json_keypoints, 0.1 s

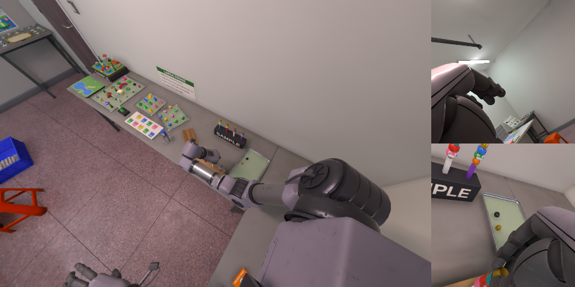R 413 -347 162, 0 0 -100, -71 -71 0, 7, tips 15 36 124, 21 57 125, 5 59 125, -12 43 56, -28 40 51. L 443 257 384, 75 26 -61, -59 -17 -79, 96, tips 15 12 123, 26 -105 124, 5 -106 125, -16 -106 122, -40 -102 103. Base. Camera 197 -56 983, 28 -42 -87, -83 -55 0
{"right": {"points": [413.5, -347.2, 281.6, 422.9, -337.2, 161.7, 403.9, -356.2, 161.6], "thumb": [14.6, 36.4, 124.4], "index": [21.4, 57.4, 125.0], "middle": [5.0, 59.1, 124.7], "ring": [-11.8, 43.1, 56.0], "little": [-27.8, 40.3, 51.2]}, "left": {"points": [353.5, 225.7, 456.6, 409.3, 247.4, 337.6, 477.4, 266.6, 429.6], "thumb": [15.0, 12.0, 123.1], "index": [25.9, -105.4, 124.4], "middle": [5.0, -106.2, 125.3], "ring": [-16.1, -106.3, 121.7], "little": [-39.7, -102.0, 103.2]}, "base": [0.0, 0.0, 0.000]}

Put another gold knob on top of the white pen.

{"right": {"points": [413.7, -347.0, 280.8, 420.1, -339.0, 160.8, 406.0, -353.1, 160.8], "thumb": [16.0, 46.8, 121.4], "index": [21.4, 52.0, 123.8], "middle": [5.0, 53.9, 123.0], "ring": [-11.7, 43.1, 55.9], "little": [-27.6, 40.3, 51.1]}, "left": {"points": [353.2, 225.9, 456.8, 409.0, 247.8, 337.8, 477.1, 266.9, 429.7]}, "base": [0.1, 0.0, 0.000]}
